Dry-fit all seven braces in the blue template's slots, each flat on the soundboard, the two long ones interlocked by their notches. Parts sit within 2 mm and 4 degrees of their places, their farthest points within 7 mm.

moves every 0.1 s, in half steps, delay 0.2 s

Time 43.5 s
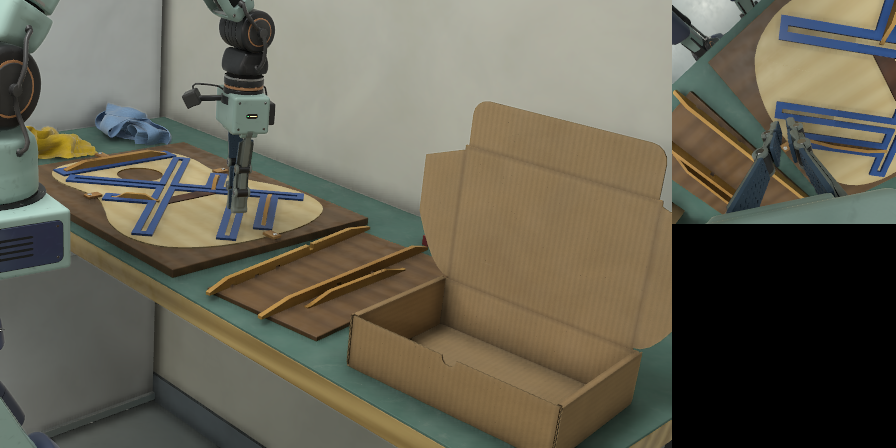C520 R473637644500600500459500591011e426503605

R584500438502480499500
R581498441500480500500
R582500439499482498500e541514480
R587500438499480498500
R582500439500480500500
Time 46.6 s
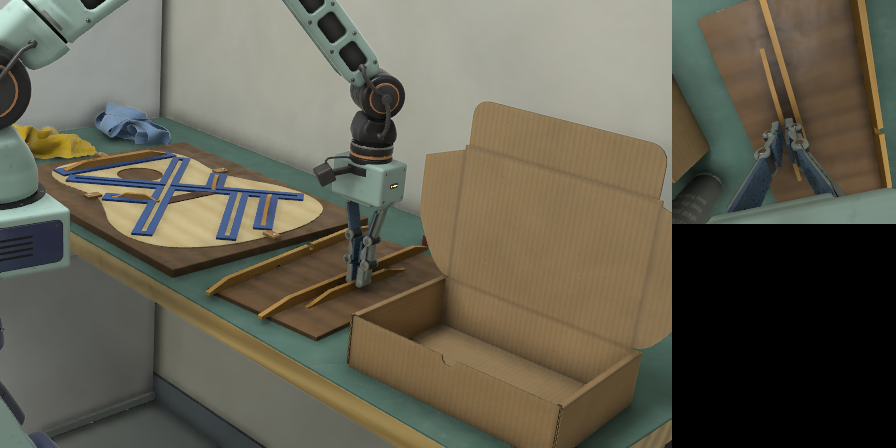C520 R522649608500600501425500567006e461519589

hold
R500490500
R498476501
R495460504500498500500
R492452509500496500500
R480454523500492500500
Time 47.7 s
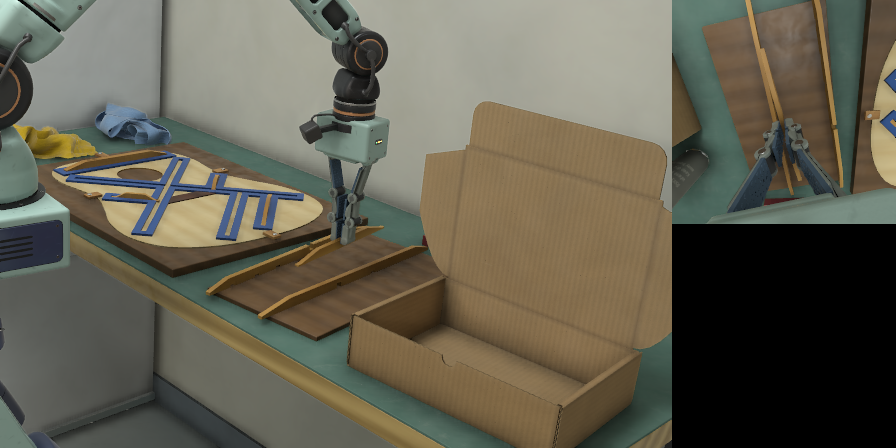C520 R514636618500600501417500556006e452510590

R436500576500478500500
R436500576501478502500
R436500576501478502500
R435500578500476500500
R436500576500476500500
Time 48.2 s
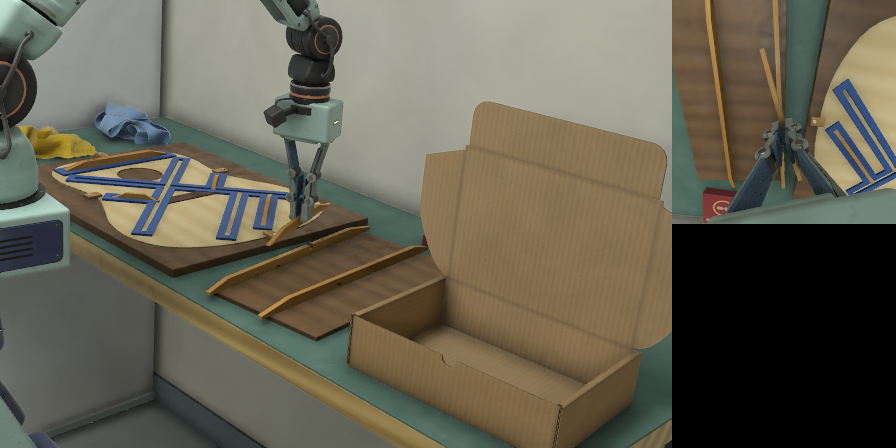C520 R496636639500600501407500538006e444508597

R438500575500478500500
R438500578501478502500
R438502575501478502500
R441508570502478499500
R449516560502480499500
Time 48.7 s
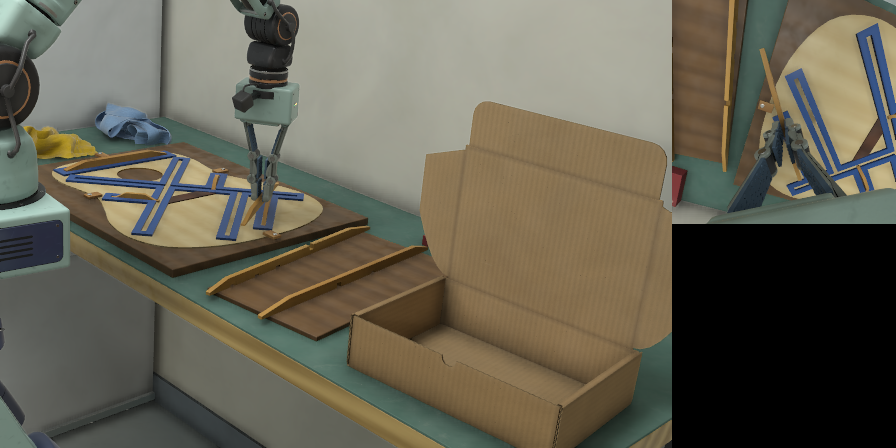C520 R479636660500600501401500516006e437509606

R463522546500484500500e486518533
R478522530500490500500
R488518516503494500500
R495512504
R500508500
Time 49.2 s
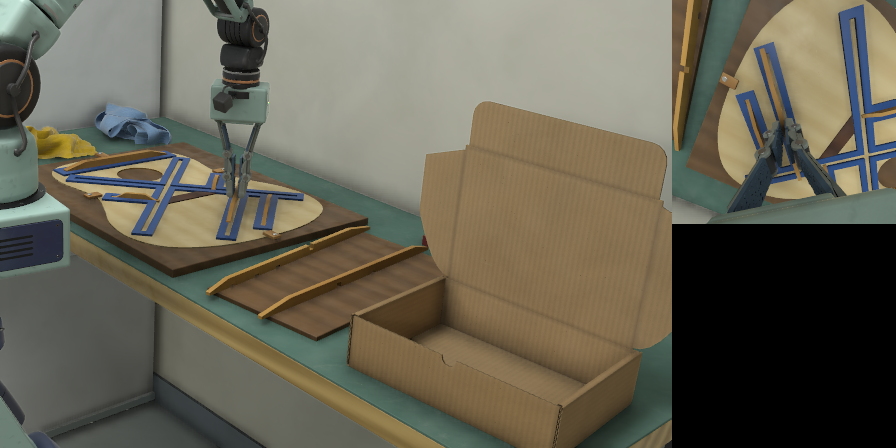C520 R468641673500600501400500502006e433513615

hold
R500500500
hold
R500500500497500500500
R500502500
R500506500
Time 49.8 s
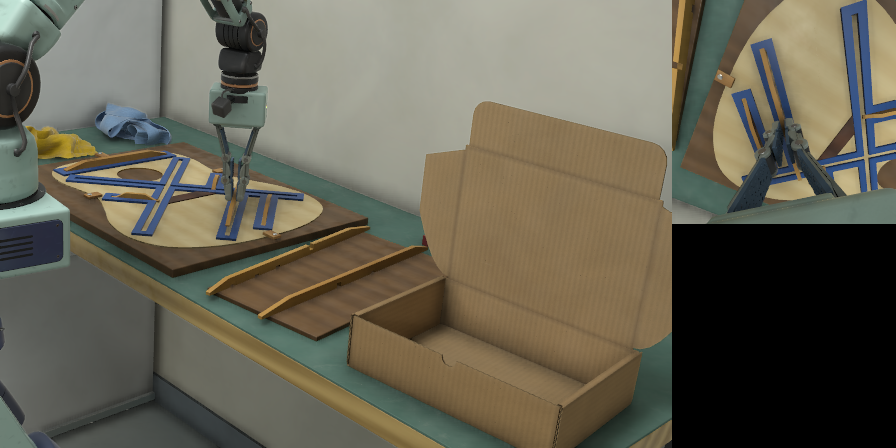C520 R468642673500600501400500501006e434514615

R502512499
R500516500
R500516500
R499514498
R500512500
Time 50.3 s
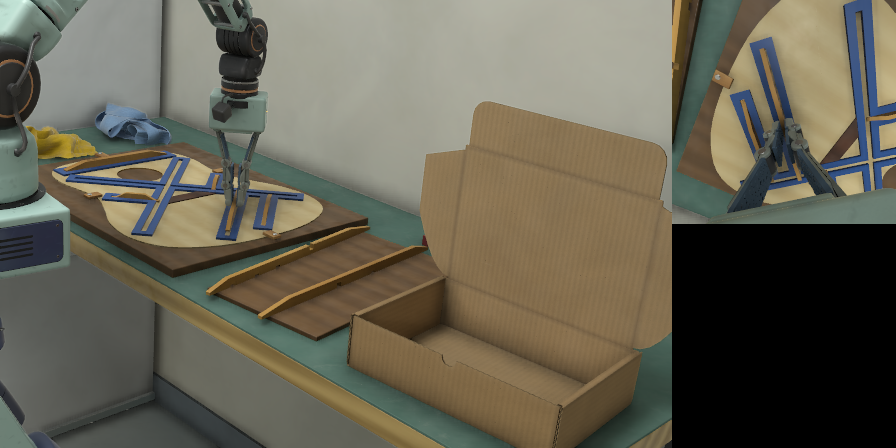C520 R468645673500600500400500501006e434516616

R500508500
R500504500
hold
hold
R500500500500500500514
hold
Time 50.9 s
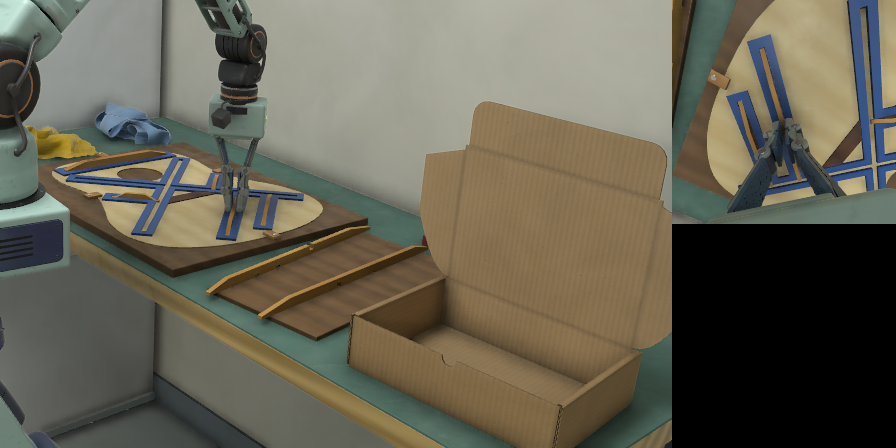C520 R468647673500600501400500501006e435517617

hold
hold
hold
hold
R500496500
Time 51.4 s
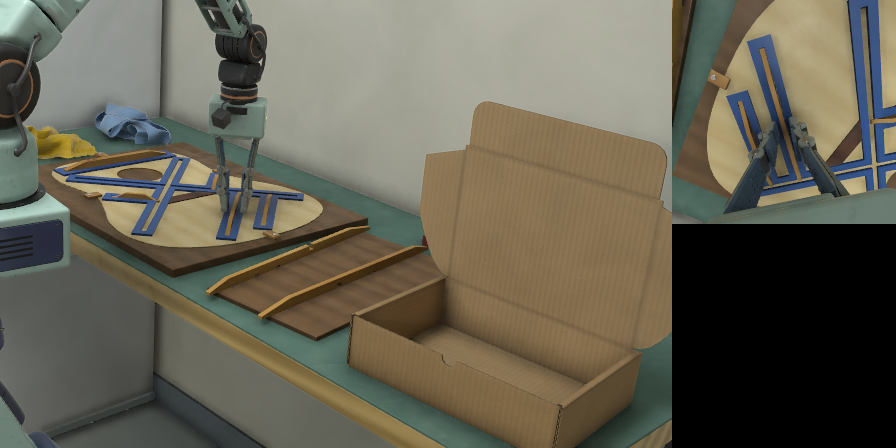C520 R468647673500600501400500501020e435517617

R500486500
R502472499500502500500
R505462493500504500500
R511462482500508500500
R522470468500516500500
R536480453500522500500
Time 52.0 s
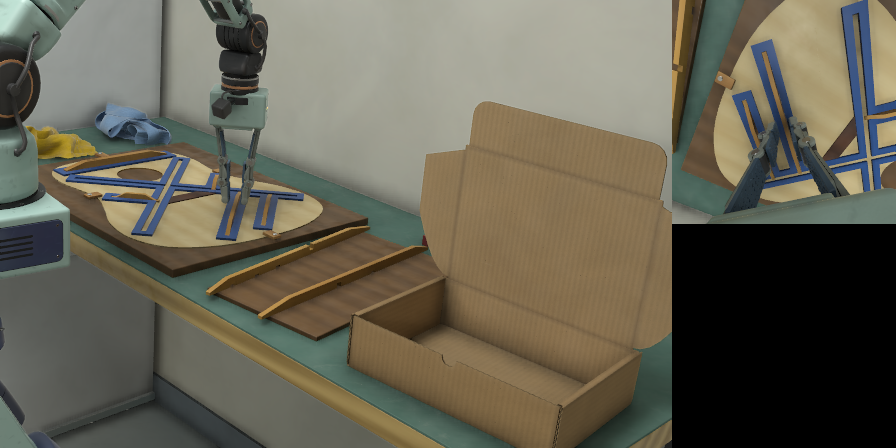C520 R468642673501600501400501503020e433514615

R547492438498528501500
R552498429500530503500
R555502423501532502500
R558500420500532500500
R557500422500532500500
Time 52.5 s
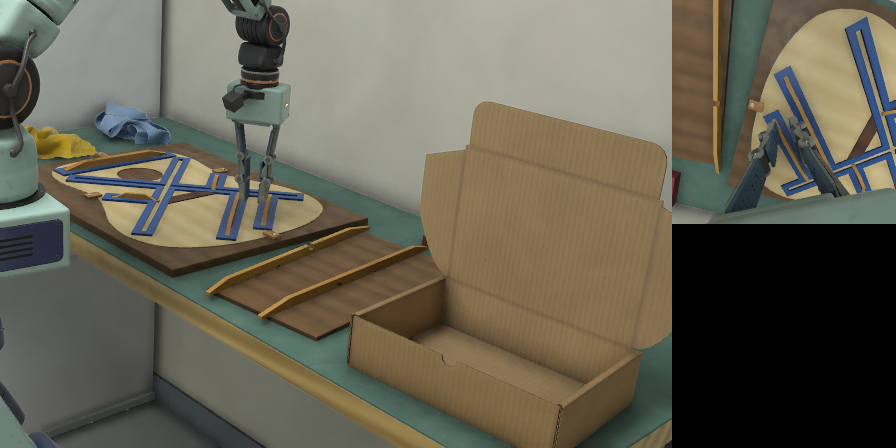C520 R478637659500600501403500524020e436509607

R555504426500530500500
R549510434500530500500
R539516445500526500500
R525520462500518500500
R516520476497512500500
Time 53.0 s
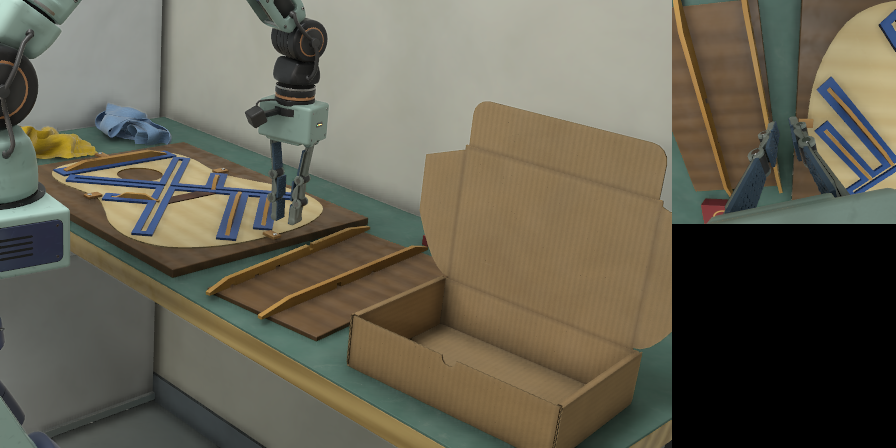C520 R493638638500600502414499552020e442508599

R506516492
R503510500
hold
hold
hold
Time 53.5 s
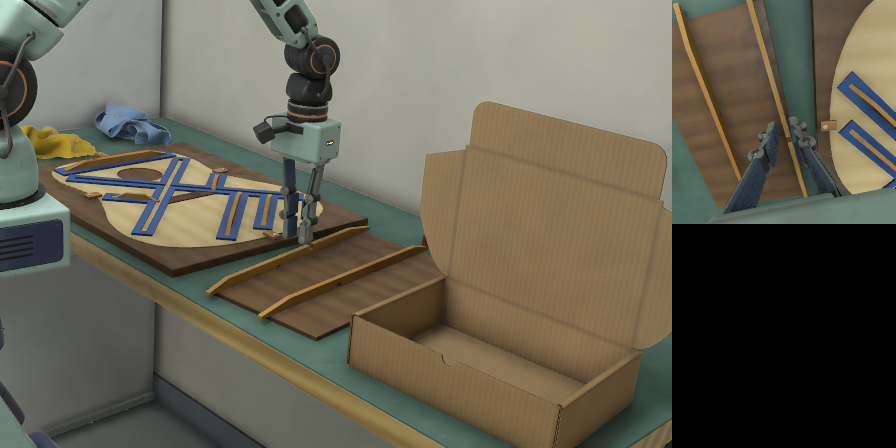C520 R497642632500600501420499560020e445510599

R499506498
R499514498
R498522501
R498524501
R500522500502500499500
R500518500
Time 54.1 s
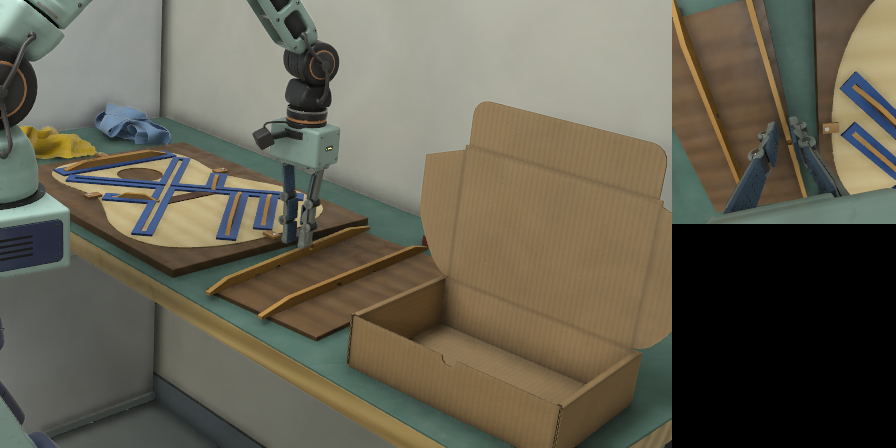C520 R497645632500600500420499560020e446511600

R500512500
hold
hold
R500500500500500500480
hold
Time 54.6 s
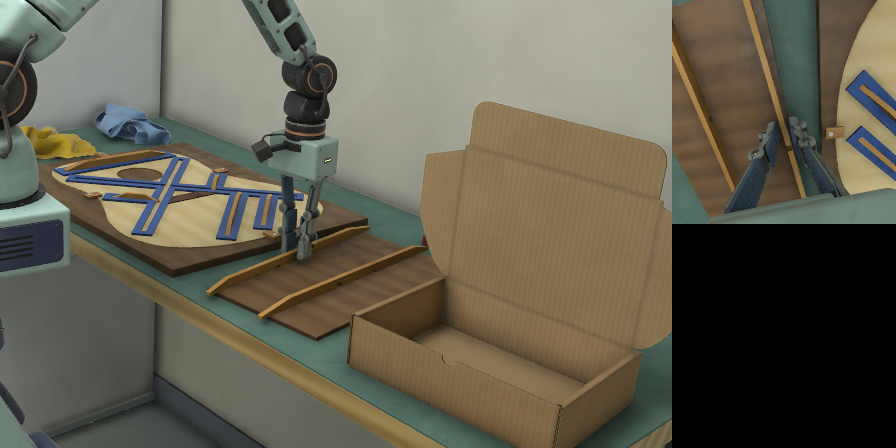C520 R497649632500600501420500560020e448513601

hold
hold
hold
hold
hold
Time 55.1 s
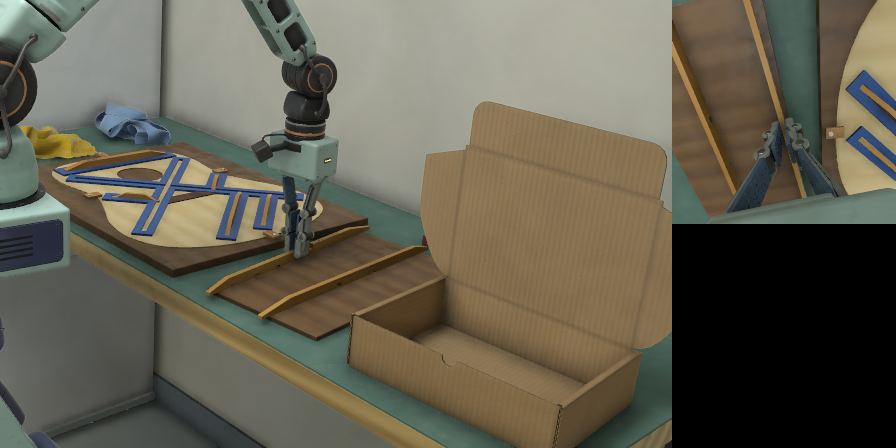C520 R497649632500600501420500560007e448513601

hold
R500490500
R500476500
R498460501500498500500
R494452505500494500500
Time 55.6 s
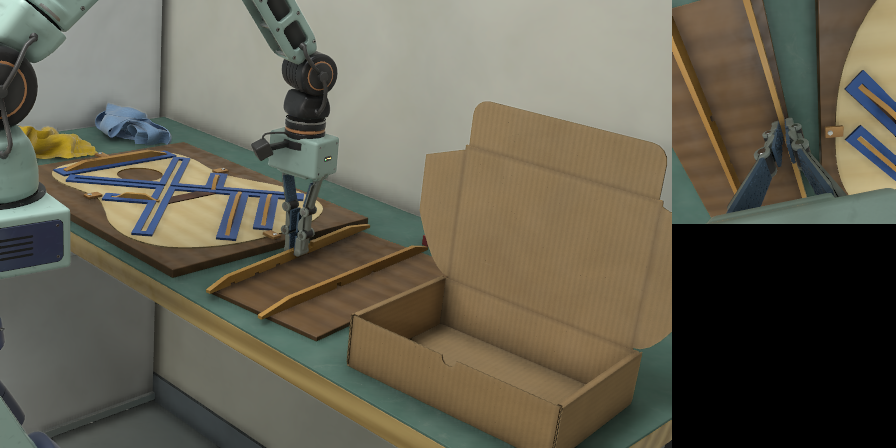C520 R497648632500600501420500560007e447513600

R488454513498486501500
R484460522498476501500
R478474532500468500500
R472490538500464500500
R467498542500464500500
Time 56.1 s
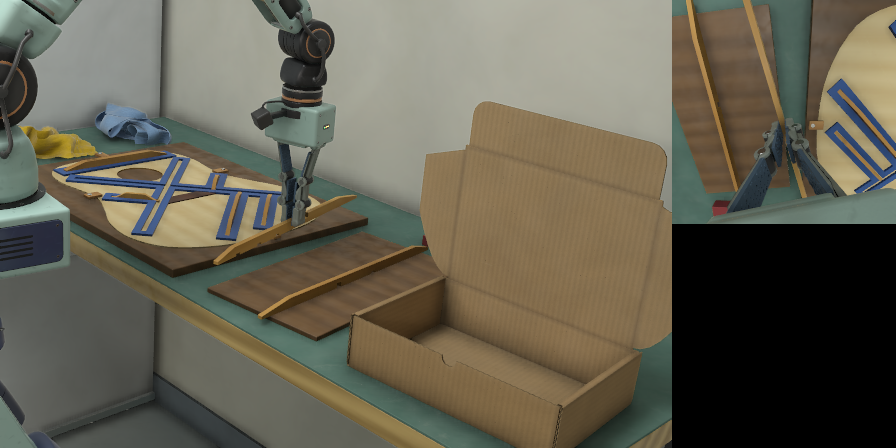C520 R494636636500600501412500548007e442507598

R466500543500462500500
R466500543500462500500
R466502543501462502500
R467500544501462502500
R469500543500464500500
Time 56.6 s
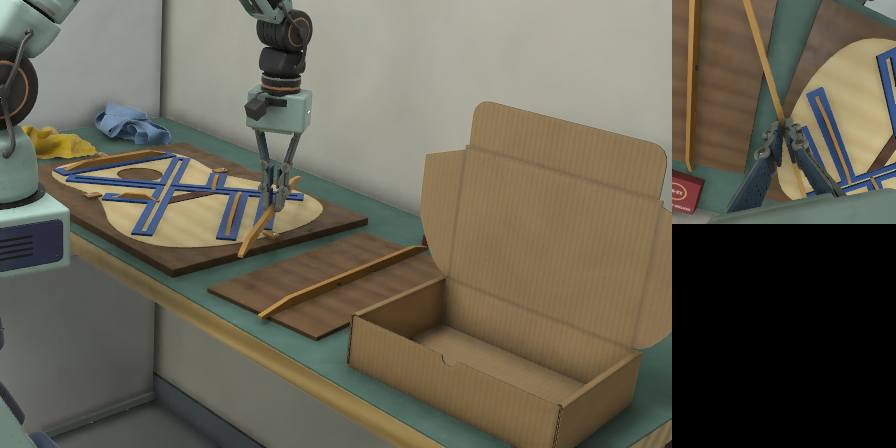C520 R485636648500600501401500514007e440507600

R467500542500464500500
R467500542500462500500
R466500543501462502500
R466500543500464500500
R466500543500464500500
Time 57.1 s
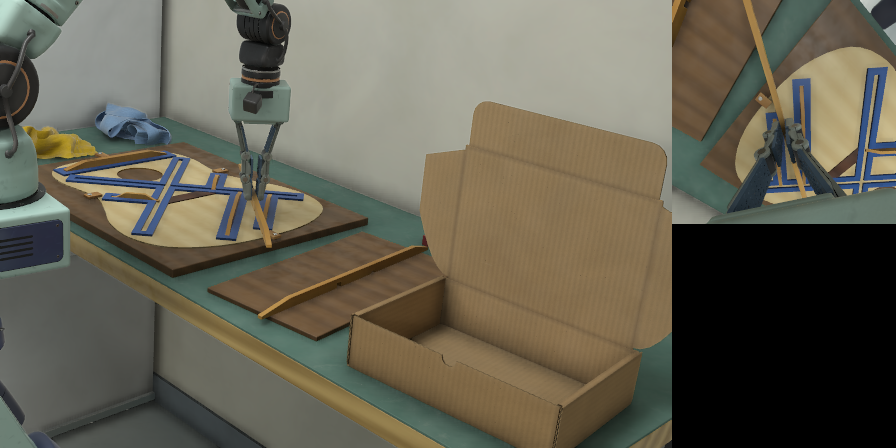C520 R476636660500600501402500478007e438508604

R469500543502464499500
R466500543501462502500
R466500543501462502500
R467500544500462500500
R467500542500464500500
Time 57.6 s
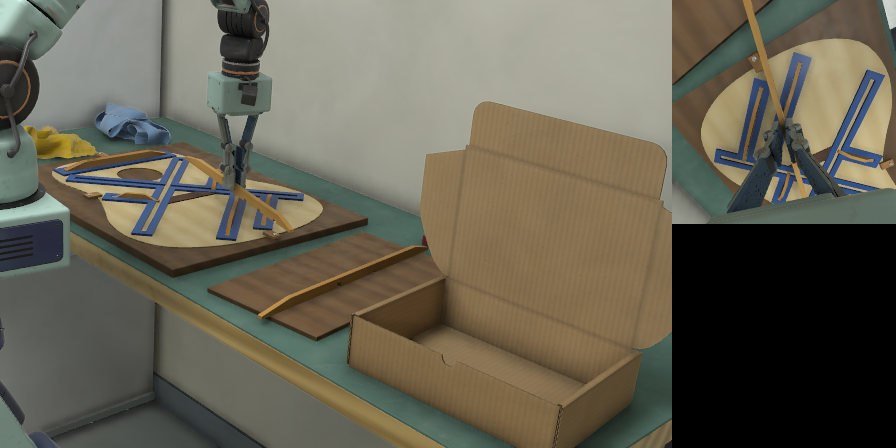C520 R467636671499600501416500445007e438511608

R467500542500464500500
R469500543502462499500
R466500543501462502500
R464500544501462502500
R467500544500464500500
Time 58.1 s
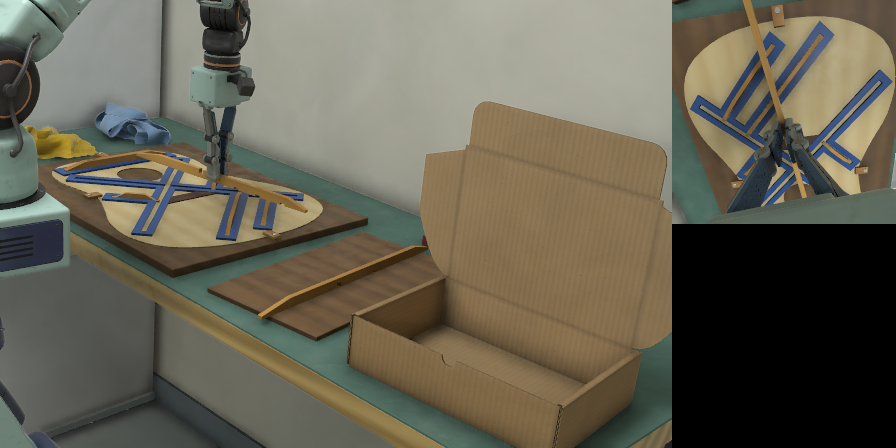C520 R457636683499600501441500419007e437515613

R467500542502464499500
R466500543500462500500
R469502540500464500500
R470510539501464502500
R474514534500466500500
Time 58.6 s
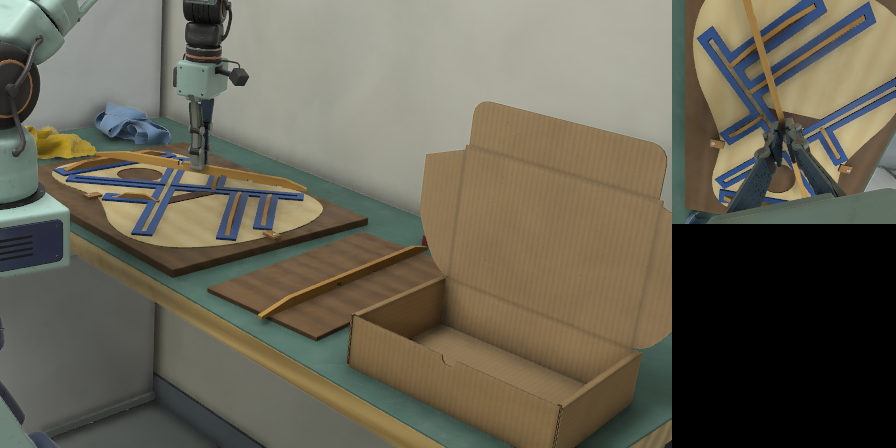C520 R448636695499600500474500404007e436520620

R480520525500474500500
R486522517502482499500
R494520508
R500514503
R500506500501500502500
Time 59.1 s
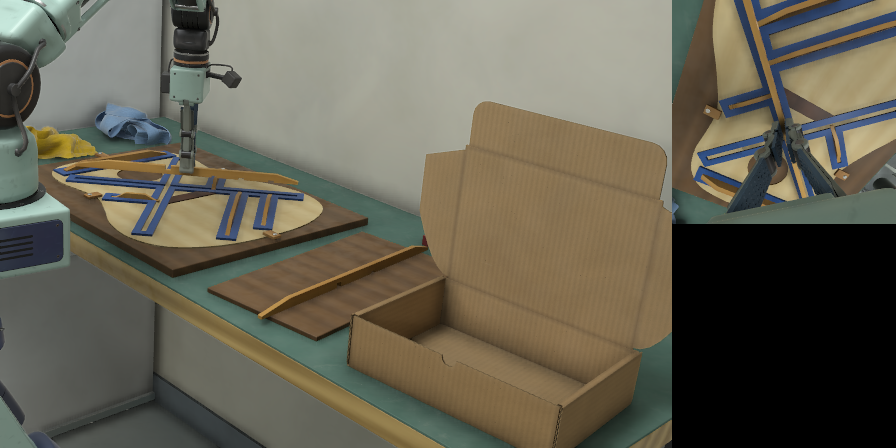C520 R442640702499600500499500400007e435527626

hold
R500500500500500500500
R500500500
hold
R502502499
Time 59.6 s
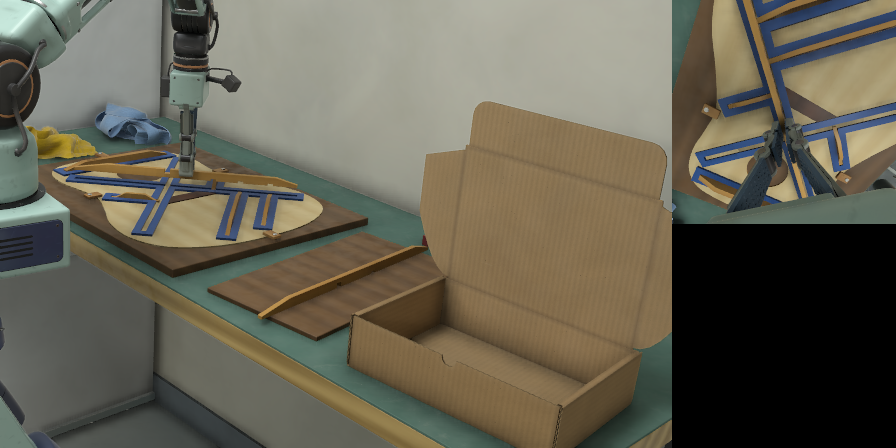C520 R442642703499600501499501400007e435528626

R500506500
R500512500
R500516500499500498500
R500518500
R500516500
R500512500
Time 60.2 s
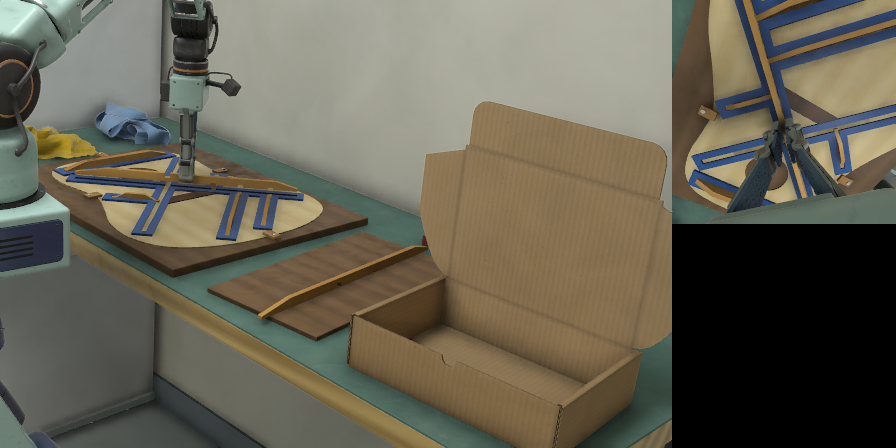C520 R442644702499600500499500400007e435529627

R498508501
hold
hold
R502504499
R504502499
R504502499500500503500
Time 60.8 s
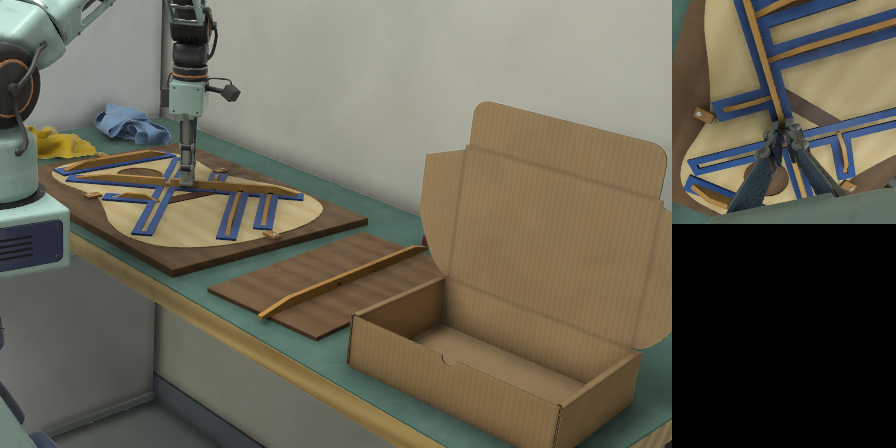C520 R442646703499600500499500400007e435531628

R502502499
R499502498
R497502500
R496504501
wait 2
R497506500
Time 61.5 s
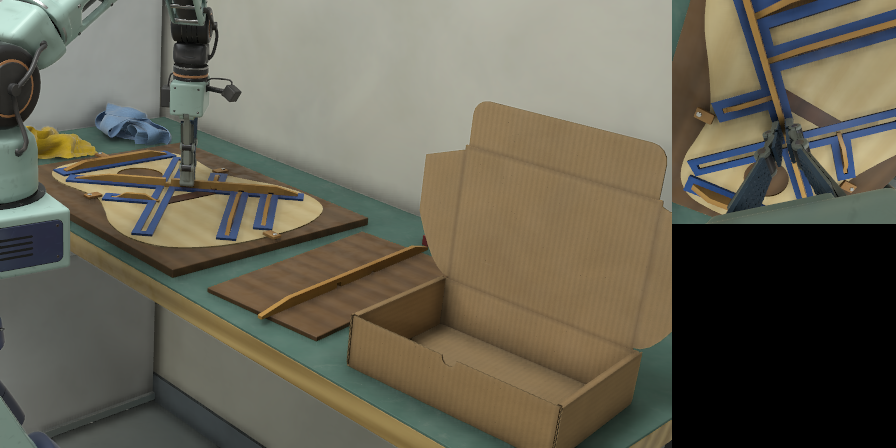C520 R443646702499600500499500400007e436531628

hold
hold
R493504501
R490502501
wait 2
R497500500
R500500500
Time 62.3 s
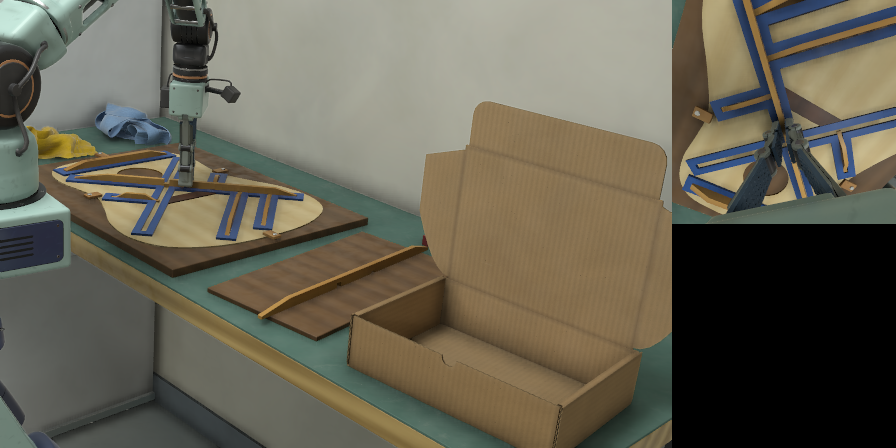C520 R442647702499600500499500400007e436531628

hold
R500502500
hold
hold
R500502500500500500513
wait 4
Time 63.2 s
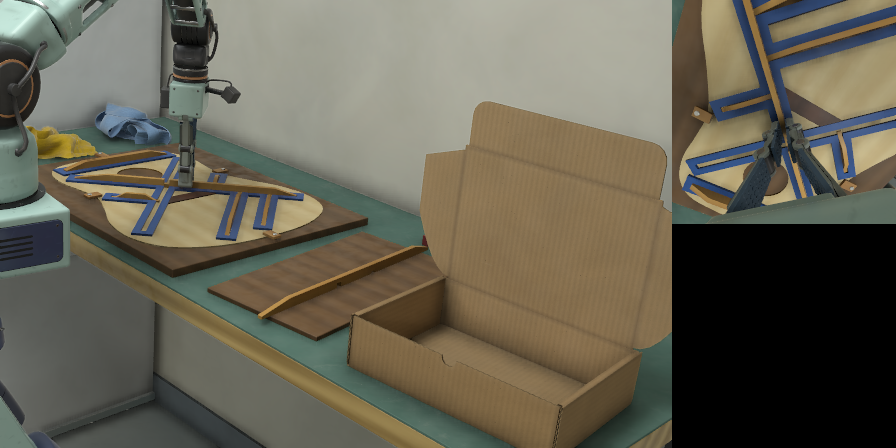C520 R442647702498600500499500400013e436531628

hold
R500494500
R500484500
R502472499
R505464496500504500500
R511462488500512500500e491472484
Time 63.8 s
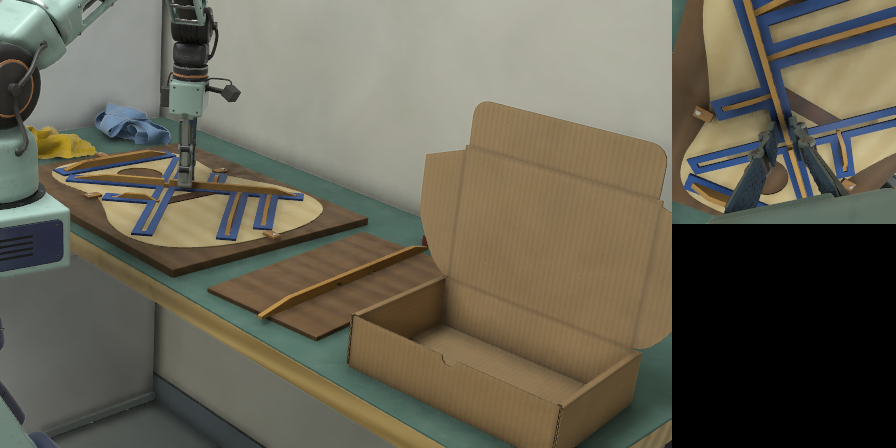C520 R442646702498600500499500400020e436530627

R520468477500520500500
R528480465500528500500
R537494454500534500500
R545498448500538500500
R547500444500538500500
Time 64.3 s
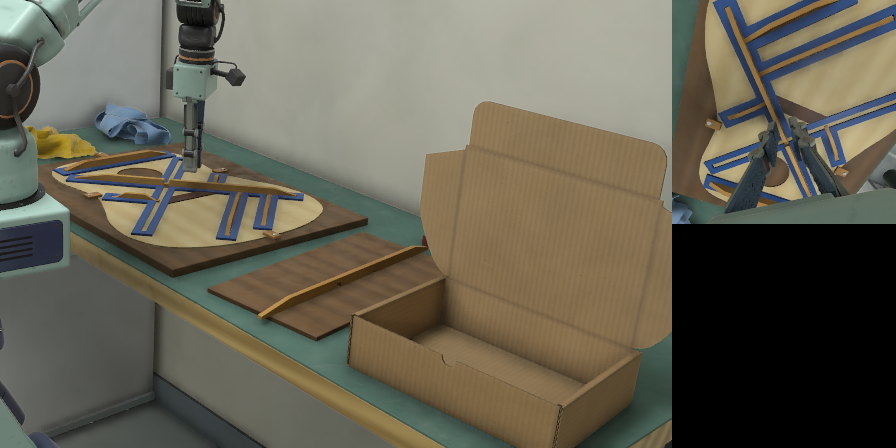C520 R446637698499600501484501401020e435523622

R547500444499538498500
R546500447497538500500
R548500445498538501500
R545500445500538500500
R545500445500538500500
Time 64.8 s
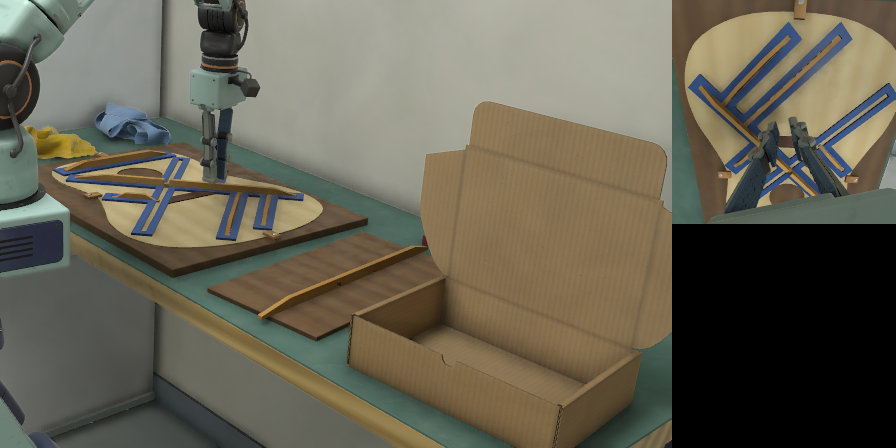C520 R459637683499600501450500413020e438516614

R545500445500538500500
R549500444499538498500
R545498445500538500500
R547500444500538500500
R547500444498538501500
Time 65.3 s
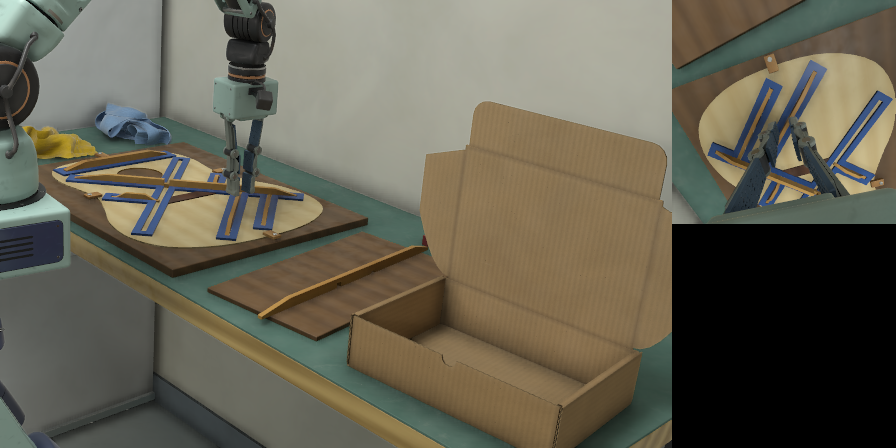C520 R472637668499600501422500437020e440511606

R544500446498538501500
R548500445499538498500
R547500444499538498500
R545500445500538500500
R546500447500538500500
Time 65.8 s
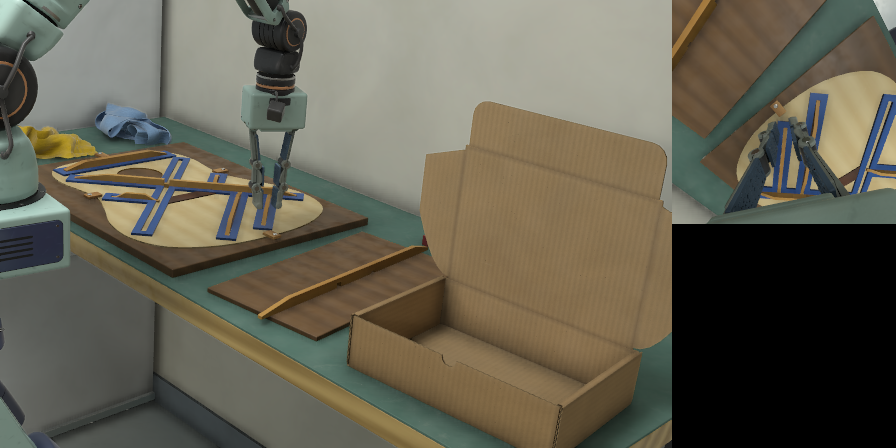C520 R485637652499600501405500469020e443509600

R547500444500538500500
R545500445500538500500
R545500445499538498500
R548500445499538498500
R546500447500538500500
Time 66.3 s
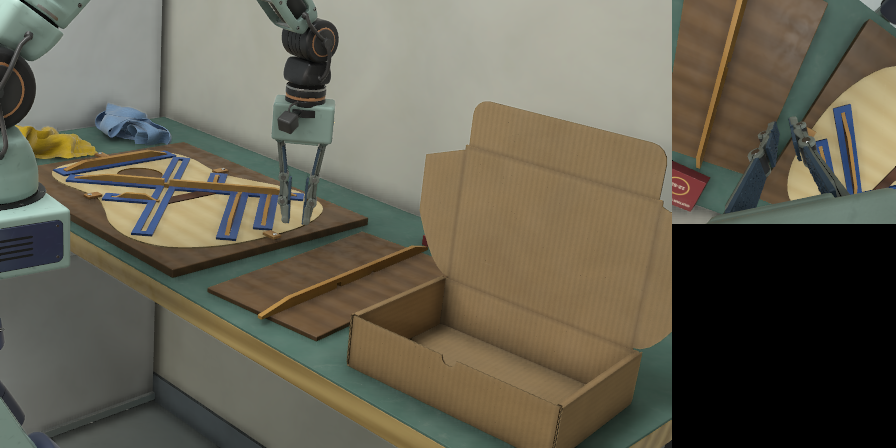C520 R497637637499600502400499506020e446508594

R547500444500538500500
R545500445500538500500
R545502448500536500500
R540510455500536500500
R531516463499530498500
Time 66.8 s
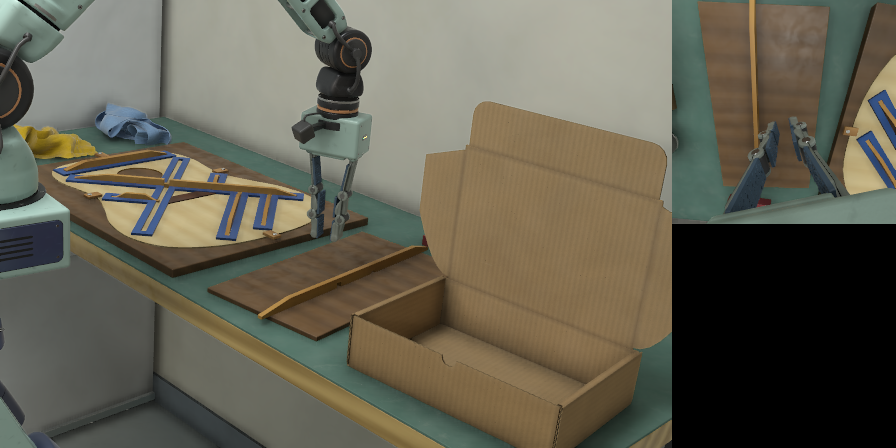C520 R509637623500600501408499538020e451510590

R522520473499524498500
R512520484500514500500
R505518493500506500500
R503510500
hold
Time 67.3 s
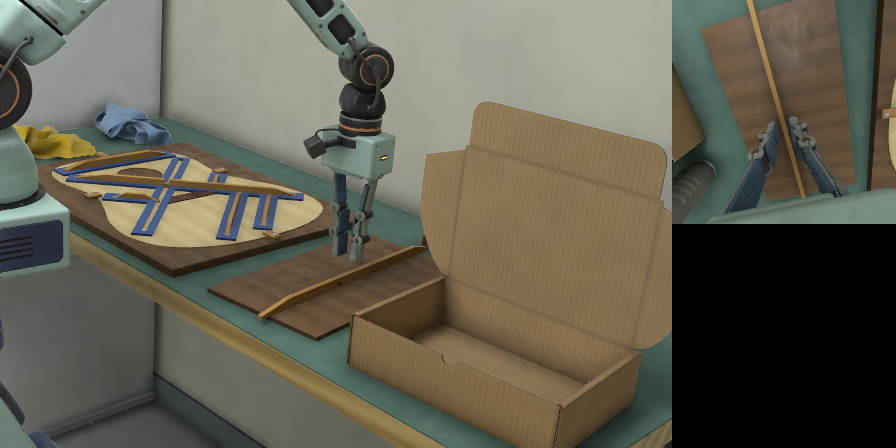C520 R518641612500600501423499563020e455513589

R500500500
hold
hold
R500506500
R500514500
R500522500
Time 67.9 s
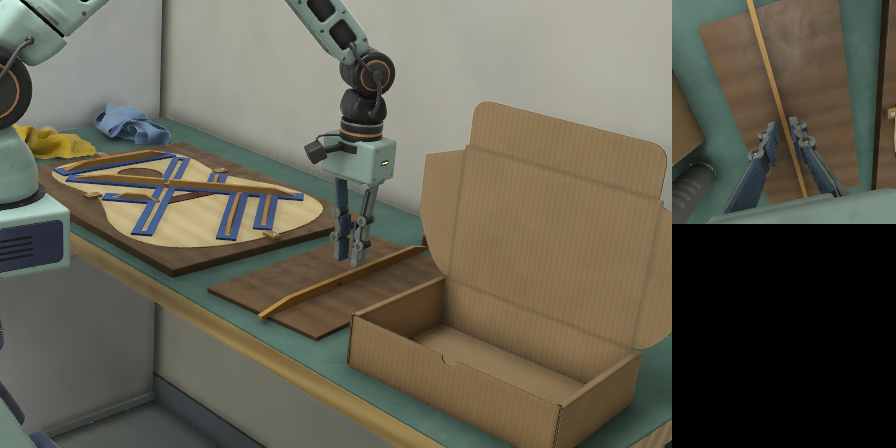C520 R518643612500600501423499564020e456514589

R500524500
R500522500
R498518501
R498512501
R500506500
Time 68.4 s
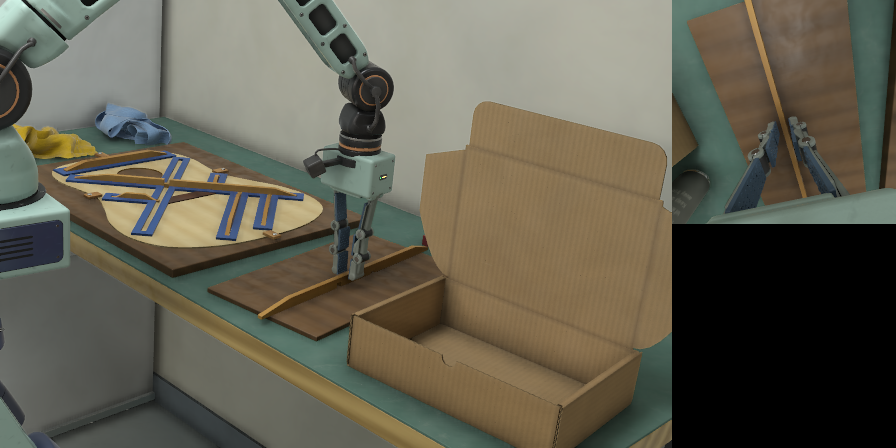C520 R518648612500600501423499564020e458517590

hold
hold
R500500500500500500480
hold
hold
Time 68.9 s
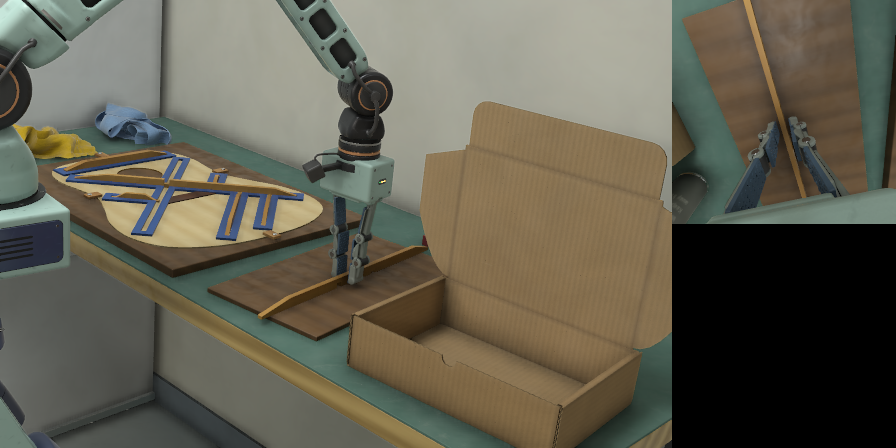C520 R518650612500600501423499564020e459517590

hold
hold
hold
hold
hold
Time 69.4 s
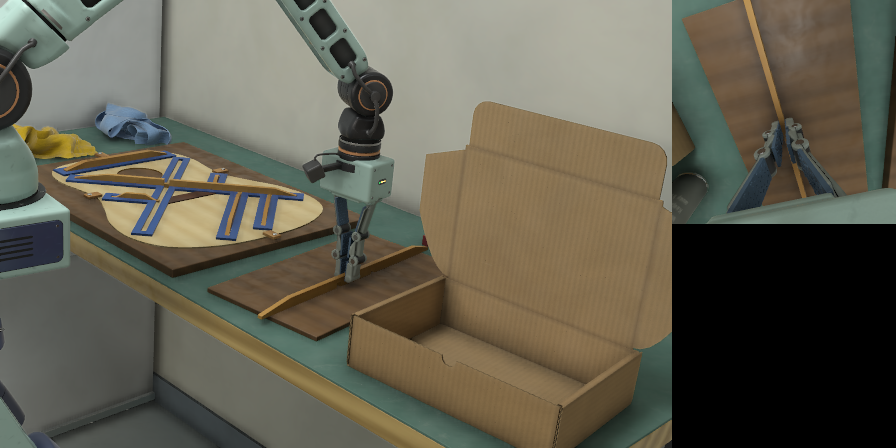C520 R518650612500600501423499564007e459518590

R500488500
R500474500
R497460503500502500500
R492454507498506501500
R486452515498516501500
R477460522500524500500
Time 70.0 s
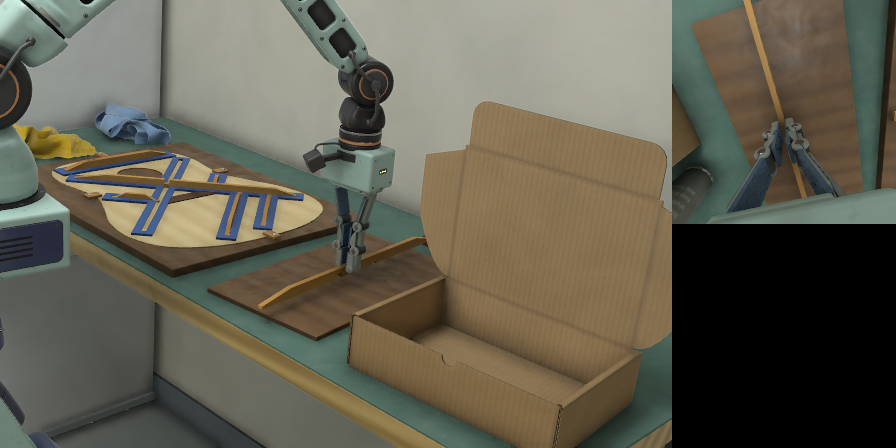C520 R518644612500600501423499564007e457515589

R467476532500530500500
R460490540500534500500
R456498544500536500500
R456498546500538500500e463494537
R456500544498538501500e465496539
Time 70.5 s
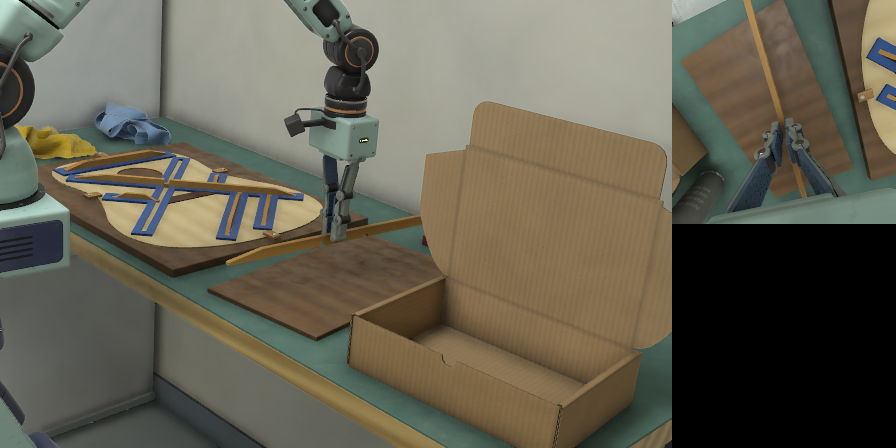C520 R511636619500600501440499580007e448509593

R456502546498536501500e468496533
R454500545500536500500
R454500545500536500500
R454500545500536500500
R456500544500536500500
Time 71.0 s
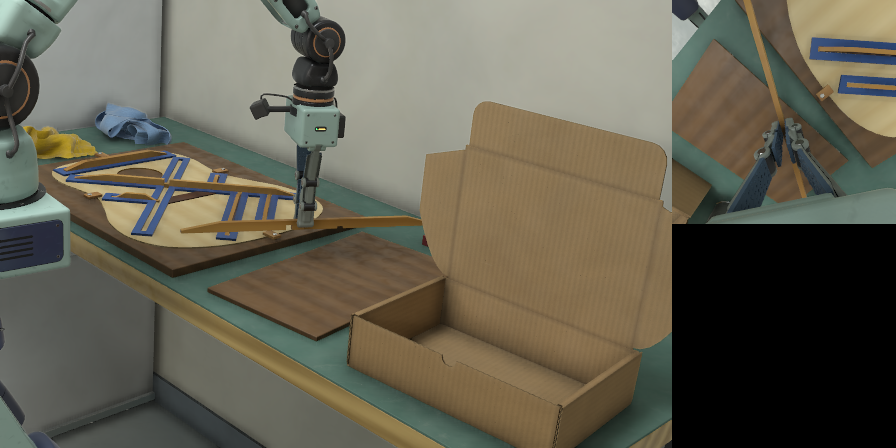C520 R498636632500600500472500596007e439507602

R453500546500538500500
R454500545500538500500
R454500545500536500500
R454500545500536500500
R457500545500536500500
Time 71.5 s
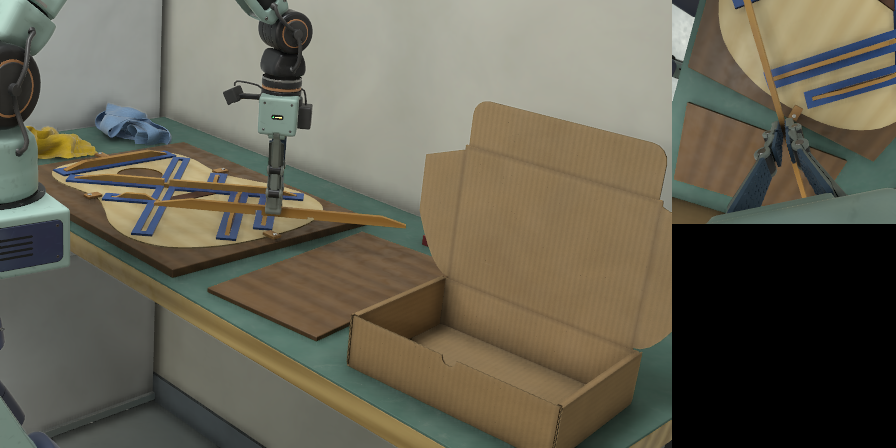C520 R485636645500600500508500600007e429507609

R457500545500536500500
R454500545500538500500
R454500545500538500500
R454500545500536500500
R454500545502536499500
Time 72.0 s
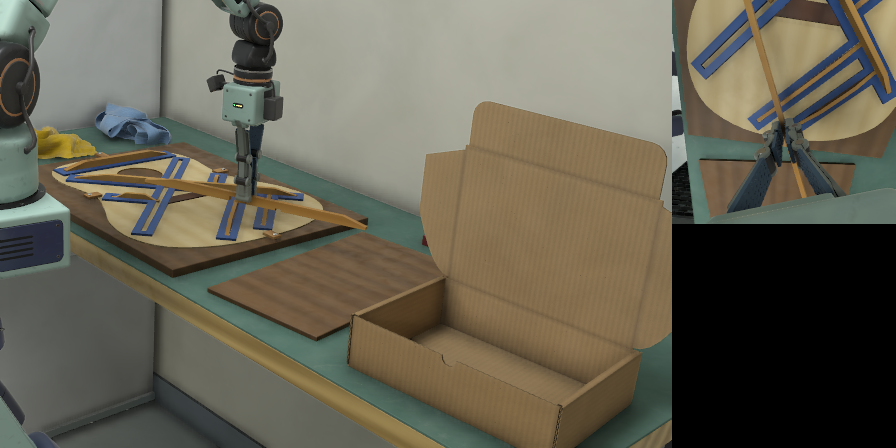C520 R474636656500600500539500592007e420509616

R454500545502536499500
R454500545500536500500
R454500545500538500500
R454500545500538500500
R454500545501536502500
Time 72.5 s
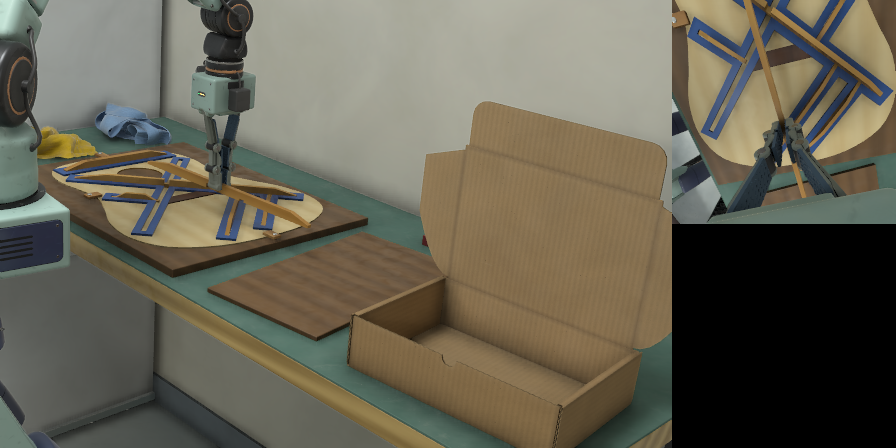C520 R460636670500600500571500571007e410511622

R457500545503536500500
R457500545502536499500
R453500546500536500500
R454500545500536500500
R456502544500536500500
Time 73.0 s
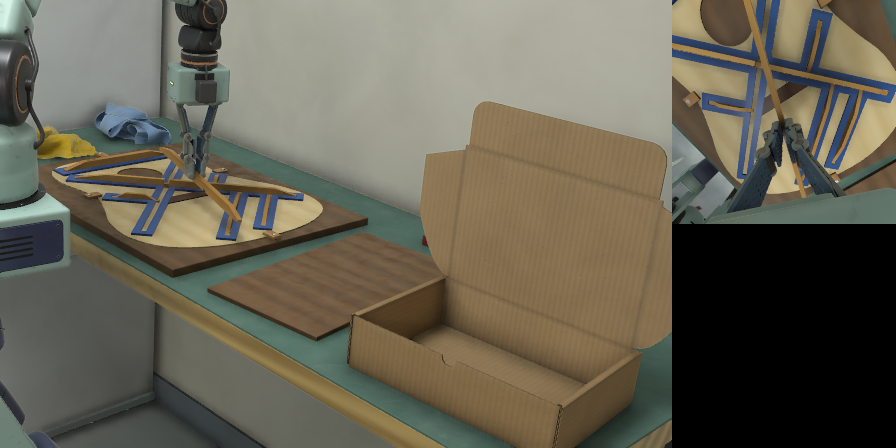C520 R448636682500600500591500541007e400515627

R459506541502536499500
R465512536502534499500
R473518526501528502500
R483522517501518502500
R492520509500510500500
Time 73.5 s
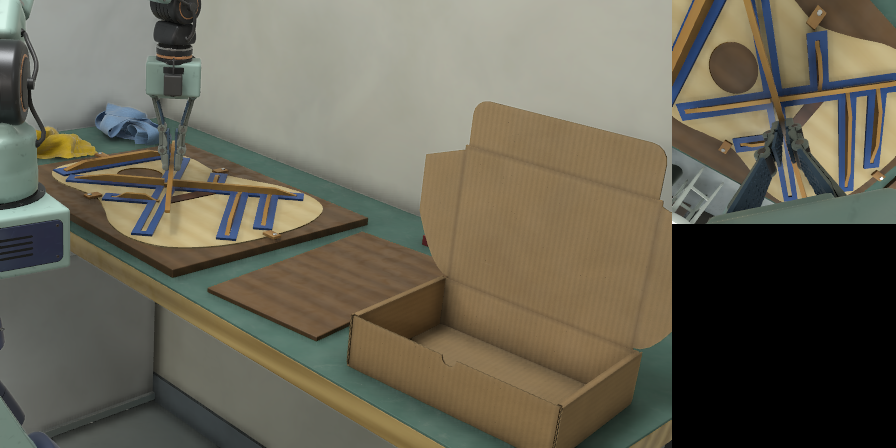C520 R436637694500600500600500508007e392522632

R497512503
R500506500
hold
hold
hold
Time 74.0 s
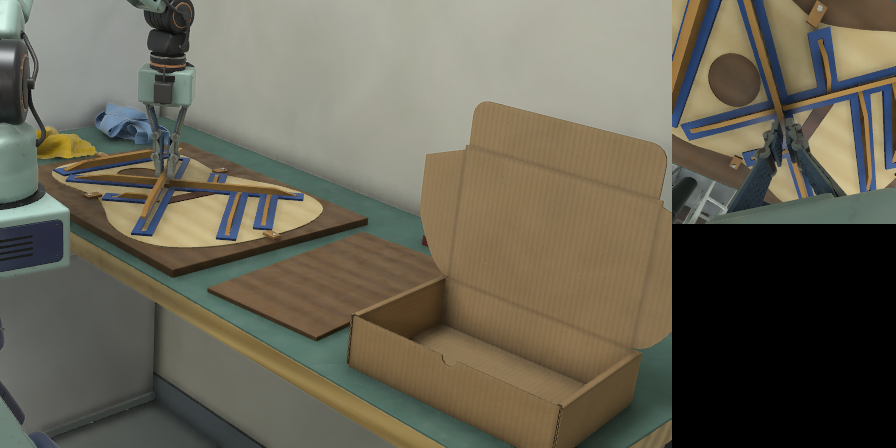C520 R433642696500600500600500499007e390525635

R500502500
R500504500
R500510500
R500514500
R500514500
R500510500
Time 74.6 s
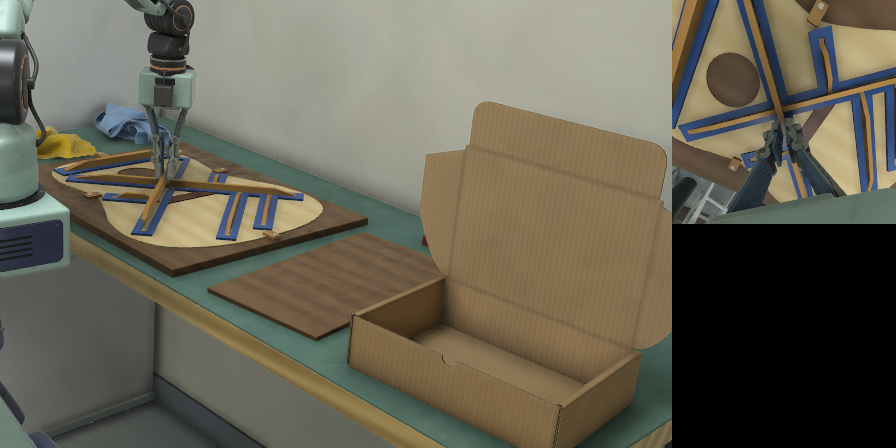C520 R434643696500600500600500499007e390526635

R500508500
hold
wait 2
R499508498
R499512498
R499514498
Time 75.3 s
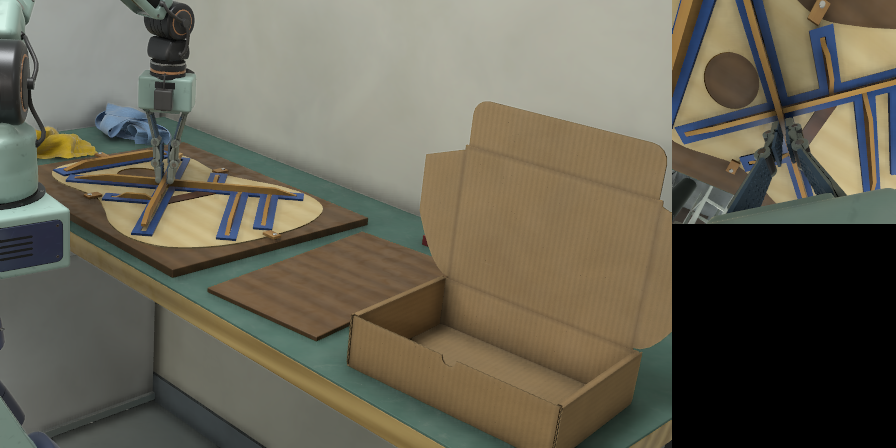C520 R434644696500600501600500499007e391526635

R499516498
hold
hold
hold
R499512498
